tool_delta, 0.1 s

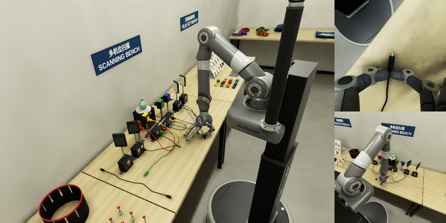R 183 952 1178, -1 100 -9, -98 -2 -17, 0, tips 0 -14 158, 30 125 157, 0 9 160, -30 125 157. Base. Camera 956, -4 52 85, 100 8 0

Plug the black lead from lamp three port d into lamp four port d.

R501499500500500500499t500502499i500497503m500494497r500495505 B500500500
